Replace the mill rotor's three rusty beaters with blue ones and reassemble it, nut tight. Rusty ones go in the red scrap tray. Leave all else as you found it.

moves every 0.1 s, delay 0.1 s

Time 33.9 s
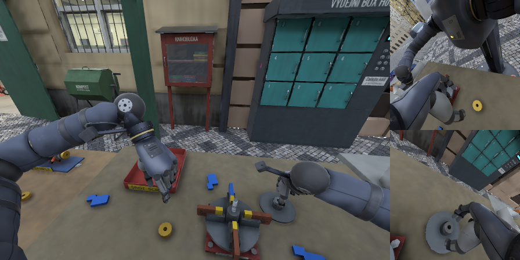C528 R574614341500600500547500588052t515513624i524580625m506580625r490540566l478540559e623566265 L476582321499600500428499570035t515488624i515419625m506457574r490460566l478461559e392558314

Rt500481500i495517500m499467468
Rt500478498i494518498m500470460
Rt500484498i494514497m501484466
hold
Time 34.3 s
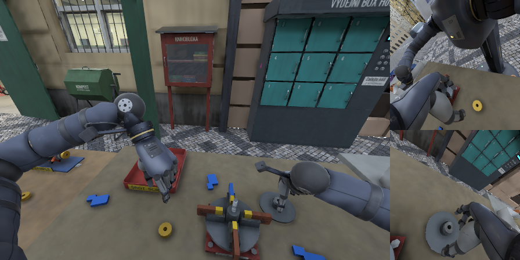C528 R574614341500600500547500588064t515493624i518600625m505545589r490540566l478540559e623566265 L476582321499600500428499570035t515488624i515419625m506457574r490460566l478461559e392558314

Ri498503499m501498493
Rm500500495
R499499499t500508501i500496501m500501496
R495494497500498500500t500511501i500489501
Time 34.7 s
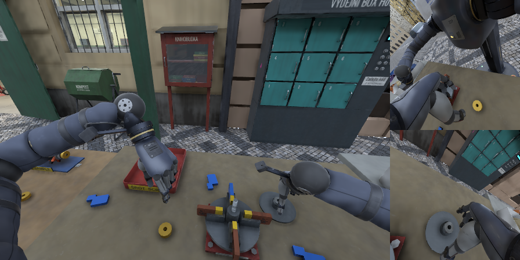C528 R574614341500600500547500588071t515488623i515605624m506543576r490540566l478540559e623566265 L476582321499600500428499570035t515488624i515419625m506457574r490460566l478461559e392558314

R489487494500497500500t500514501i500484501
R486483492500496500500t500512500i500486500
R485483492500496500500t500512500i500487500
R485483492500495500500t500513500i500487500
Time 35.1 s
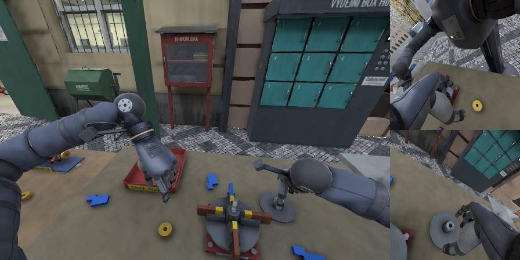C528 R570608339500600500543500590047t515504624i515588625m506544575r490540566l478540559e622564265 L476582321499600500428499570035t515488624i515419625m506457574r490460566l478461559e392558314

R485484492500495500500t500514500i500487500
R485484491500496500500t500512500i500488500
R484484491500496500500t500509500i500489500
R484485491500495501500t500508500i500496500
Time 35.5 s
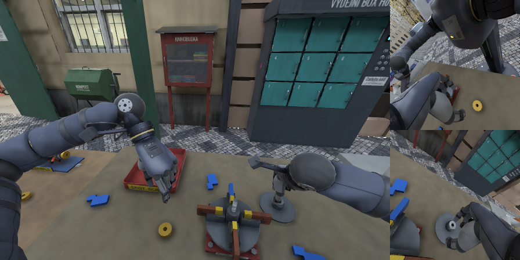C528 R562601335500600500536499593022t515520624i515571625m506544575r490540566l478540559e621560267 L476582321499600500428499570035t515488624i515419625m506457574r490460566l478461559e392558314

R484486491500495501500t500502500i500496500
R483487490499495500500t500503500
R482488490499495500500i500497500
R481489490500494500500t501508498i501492498m500500498r500500498l501500499
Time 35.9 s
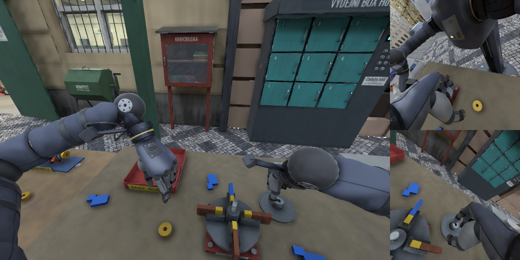C528 R556596331500600500530500595017t515524624i515568625m506543575r490540566l478540559e620558269 L476582321499600500428499570035t515488624i515419625m506457574r490460566l478461559e392558314

R481491490500494500500t500503500i500498500m500500499r499500500l501500500
R480494489500494500500t501508498i501493498m500500498r500500499l500500499e493499508
R480497489500494500500t500497501i499504501m500500501r500500501l500500501e493501509 Le499497498
R479500489500494500500
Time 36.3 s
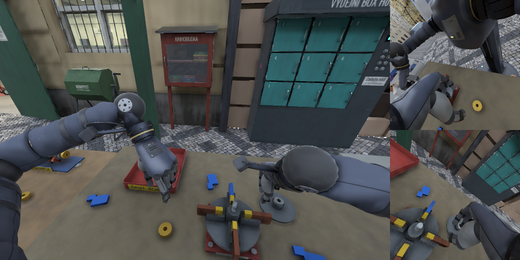C528 R547592326500600500521500598007t516530623i516562624m506543573r490540565l479540559e617556272 L476582321499600500428499570035t515488624i515419625m506457574r490460566l478461559e392558314

R480504489500495500500
R485512491500496500500
R490518494500497501500
R495521497500498501500
